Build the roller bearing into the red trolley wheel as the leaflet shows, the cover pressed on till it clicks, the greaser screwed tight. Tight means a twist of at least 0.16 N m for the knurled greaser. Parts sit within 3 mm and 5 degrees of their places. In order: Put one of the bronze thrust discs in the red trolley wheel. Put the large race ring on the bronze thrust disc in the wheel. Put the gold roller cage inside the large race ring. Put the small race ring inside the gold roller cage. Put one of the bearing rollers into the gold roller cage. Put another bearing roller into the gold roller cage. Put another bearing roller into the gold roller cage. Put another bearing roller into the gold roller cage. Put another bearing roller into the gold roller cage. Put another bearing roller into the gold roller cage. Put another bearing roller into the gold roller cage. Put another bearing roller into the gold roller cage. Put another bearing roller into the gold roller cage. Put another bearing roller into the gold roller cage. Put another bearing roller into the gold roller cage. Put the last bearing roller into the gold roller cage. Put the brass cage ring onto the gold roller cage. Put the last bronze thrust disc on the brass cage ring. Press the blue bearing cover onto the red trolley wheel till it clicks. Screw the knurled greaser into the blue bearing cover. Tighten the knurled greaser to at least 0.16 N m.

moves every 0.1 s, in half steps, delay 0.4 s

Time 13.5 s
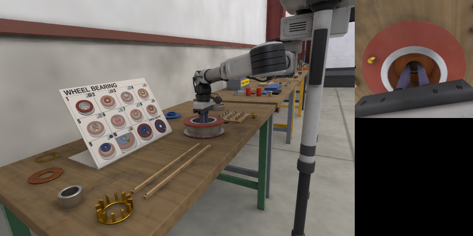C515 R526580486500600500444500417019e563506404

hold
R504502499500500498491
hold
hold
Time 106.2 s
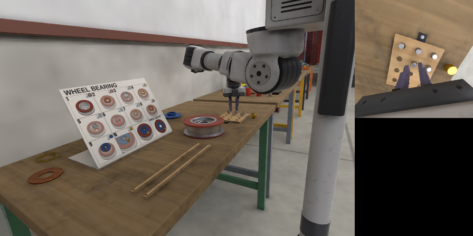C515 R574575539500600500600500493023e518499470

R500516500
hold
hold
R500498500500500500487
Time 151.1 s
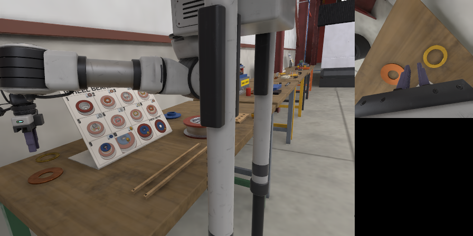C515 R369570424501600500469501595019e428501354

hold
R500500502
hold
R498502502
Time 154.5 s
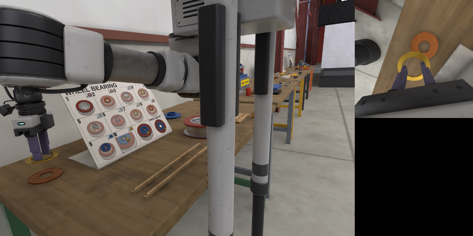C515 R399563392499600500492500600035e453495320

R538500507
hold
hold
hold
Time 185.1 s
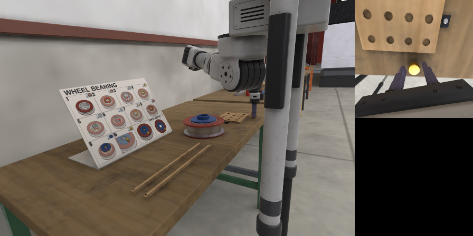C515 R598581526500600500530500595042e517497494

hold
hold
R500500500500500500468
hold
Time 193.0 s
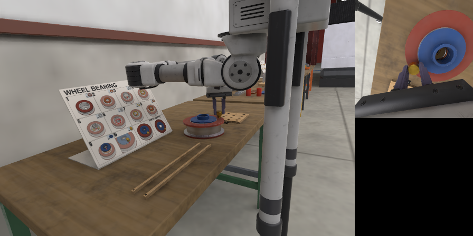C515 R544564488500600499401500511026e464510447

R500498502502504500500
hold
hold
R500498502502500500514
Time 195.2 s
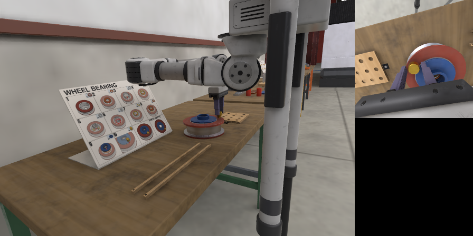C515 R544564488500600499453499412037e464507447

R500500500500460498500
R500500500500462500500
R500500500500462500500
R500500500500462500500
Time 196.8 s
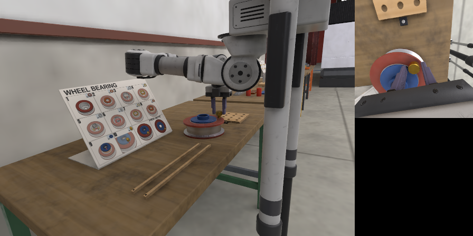C515 R544564488500600499587499451037e464500446

R500500500500462500500
R500500500500464500500
R500500500500464500500
R500500500500462500500e500500500
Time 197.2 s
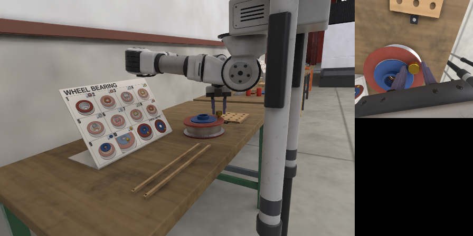C515 R544564488500600499598500480037e464498446

R500500500500462500500
R500500500500516500500
hold
hold
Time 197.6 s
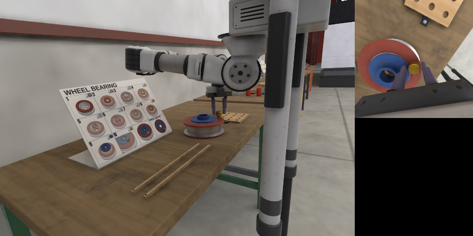C515 R544564488500600499600500507037e464497446

hold
hold
hold
R500500500500498500463
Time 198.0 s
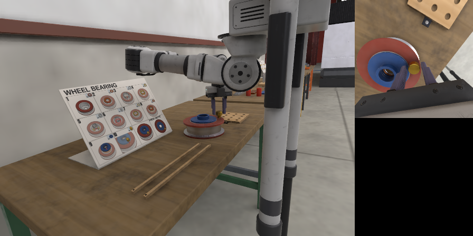C515 R544564488500600499600500507037e464497446

hold
R500500500500500500500
hold
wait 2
R500500500500502500500
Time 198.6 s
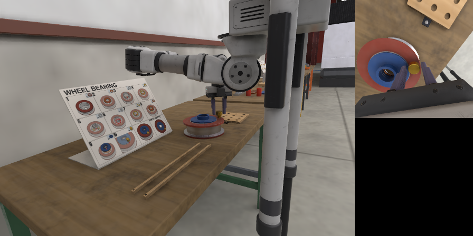C515 R544564488500600499600500508037e464497446

R500500500500508500500
R500500500500514500500
R500500500500518500500
R500500500500518500500
R500500500500518500500
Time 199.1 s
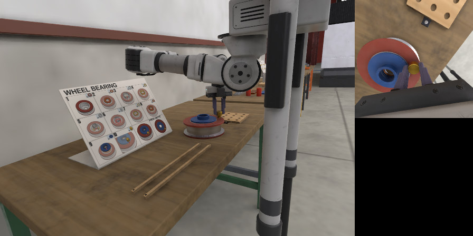C515 R544564488500600499600500507026e464497446

R500500500500518500500
hold
hold
hold
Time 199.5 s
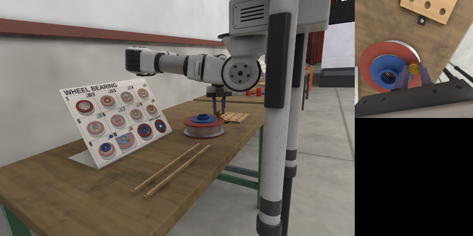C515 R544564488500600499600500494026e464498446

R500500500500500500515
R500500500500500500512
hold
hold
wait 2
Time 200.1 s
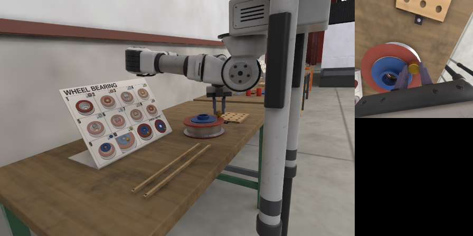C515 R544564488500600499599500488026e464498446

R500492500
R500478500
R500458500
R500436500
R500416500500500500540
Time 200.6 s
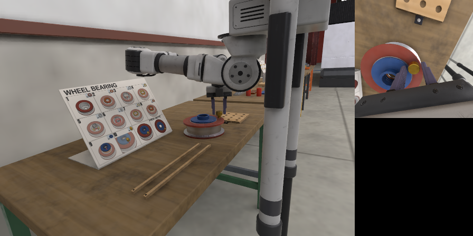C515 R544564488500600499599500488038e464498446

R502402500500500500540
R502406500500500500540
R502424500498500500540
R500450500498500500540
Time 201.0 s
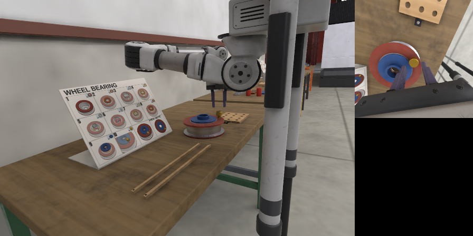C515 R544553488500600499599500488038e465494445

R500478500500500500540
R500496500500500500540
R500502500500500500532
R500500500
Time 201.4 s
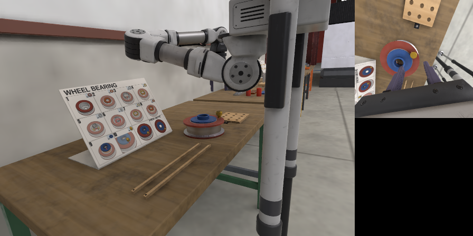C515 R544536488500600499599500488057e466485443

hold
hold
hold
R500526500500500500460
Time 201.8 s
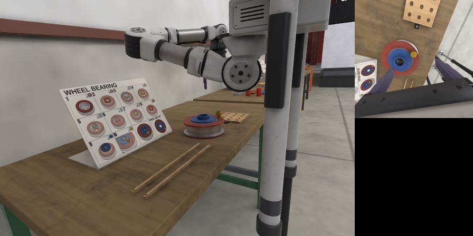C515 R544534488500600499599500488110e467484443

R500554500500500500460
R500578500500500500460e492538510
R498586500
R500584500500500500460
R500574500500500500460
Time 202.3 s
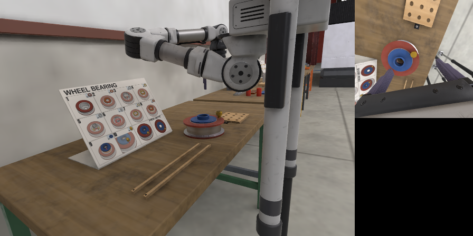C515 R544536488500600499599500488110e466484443

R500560500500502500471
R498544500
R498530500
R500520500
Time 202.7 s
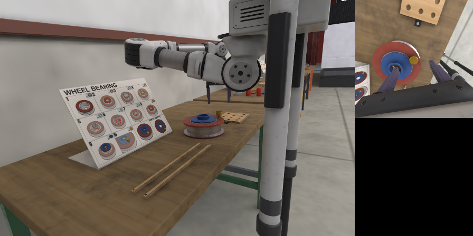C515 R544553488500600499599500488071e465492445

R500510500
hold
hold
R500500500500500500460
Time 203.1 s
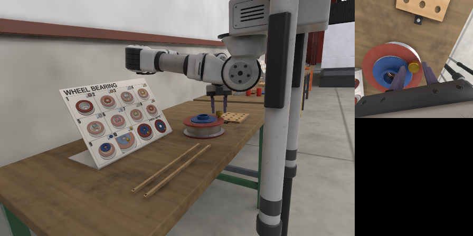C515 R544563488500600499599500487042e465497446

R500500500500500500460
R500500500500500500460
hold
R500500500500500500471
hold
R500500500500522500500
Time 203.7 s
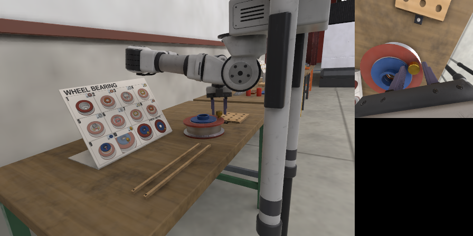C515 R544565488500600499599500487042e465497446

R500500500500562500500
R500500500500592500500e496522501
R500500500500602500500
R500500500500602500500
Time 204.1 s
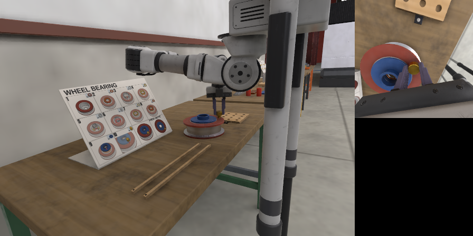C515 R544565488500600499599500487026e464497446

R500500500500604500500
R500500500500604500500
R500500500500604500500
R500500500500604500500e498518500
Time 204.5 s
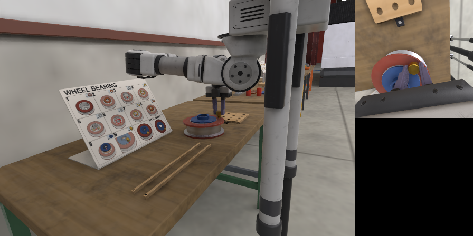C515 R544565488500600499577499436026e464500446

R500500500500604500500
R500500500498602500500
R500498500498602500500
R500498498500604500500
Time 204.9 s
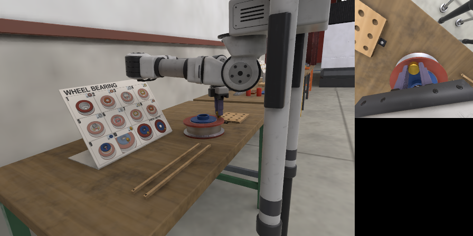C515 R544565488500600499512499401026e464503447

R500498498500604500500e500516500
R500498498498604500500
R500498498500604500500
R500498498500604500500
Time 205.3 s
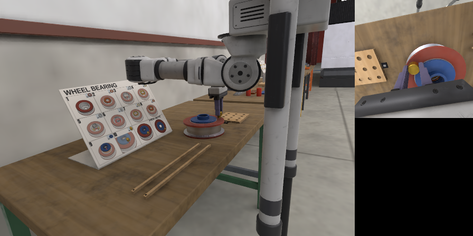C515 R544565488500600499441500419026e464506447

R500498498498604502500
R500498498500580502500
R500498498500540500500
hold
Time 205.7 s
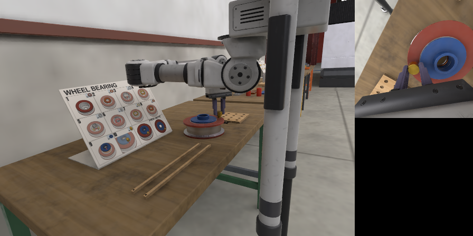C515 R544565488501600499402501482026e463509447

hold
R500500500500500500500
hold
hold
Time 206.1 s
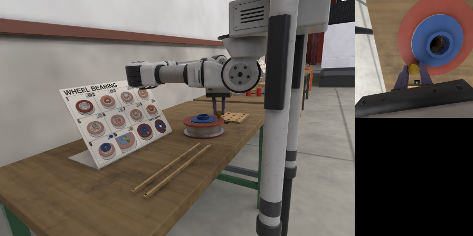C515 R544565488501600499407501537026e463511447

hold
R500500500500500500515
R500500500500500500511
hold
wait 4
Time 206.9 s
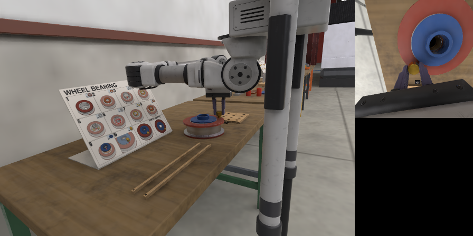C515 R544565488501600499407501538026e463511447

hold
R500498498500456500500
R500498498500412500500
R500500498500394500500
R500500500500394500500
R500500500500392500500
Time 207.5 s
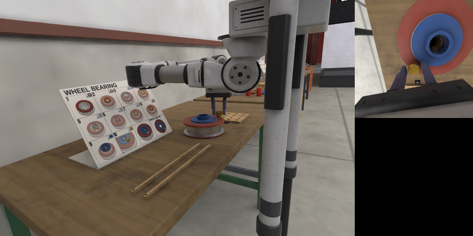C515 R544565488501600499406501535037e463510447

R500500500500392500500
R500500500500394500500
R500500500500394500500e500494500
R500500500500392498500
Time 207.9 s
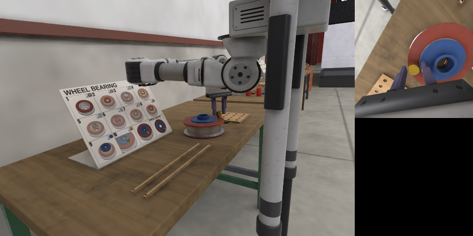C515 R544565488500600499405500470037e464507447

R500500500500392498500
R500500500500394500500
R500500500500394500500
R500500500500392500500
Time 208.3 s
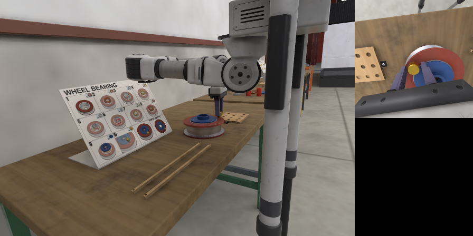C515 R544565488500600499463499407037e464504447

R498500500500392500500
R500500500500394500500
R500500500500394500500
R500498500500392500500
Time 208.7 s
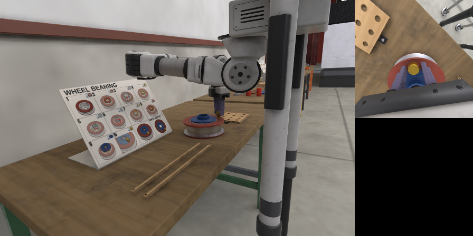C515 R544565488500600499539499408037e464501446

R500498500500392500500
R500500500500394500500e504480497
R500500500500394500500
R500500500500392500500
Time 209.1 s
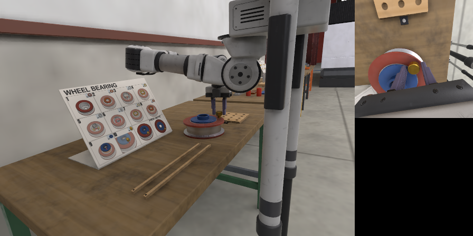C515 R544565488500600499593499462037e465497446

R500500500500392502500e504478499
R500500500500394500500
R500500500500402500500
R500502502500436500500
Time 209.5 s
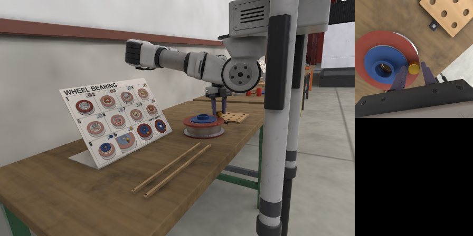C515 R544564488500600499592500538037e465492445

hold
R500502502500496500500
hold
R500500500500500500463
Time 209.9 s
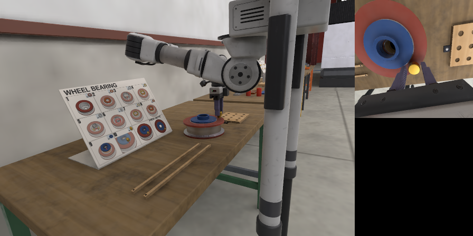C515 R544565488500600499544501590037e467487445

hold
hold
hold
hold
hold
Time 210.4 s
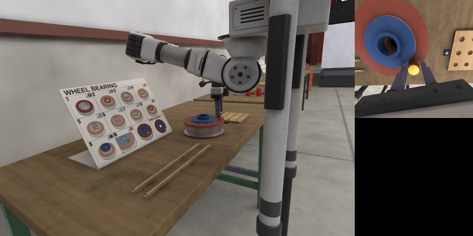C515 R544565488500600499539501592037e467486445

R500500502500526500500
R500500502500570500500
R500500500500600500500
R500500500500612500500
R500500500500614500500e493534504
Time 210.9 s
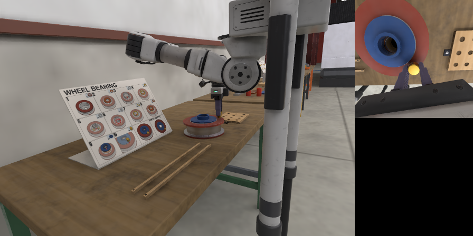C515 R544565488500600499539501592026e467486445

R500500500500614500500
R500500500500614500500
R500500500500614500500
R500500500500614500500
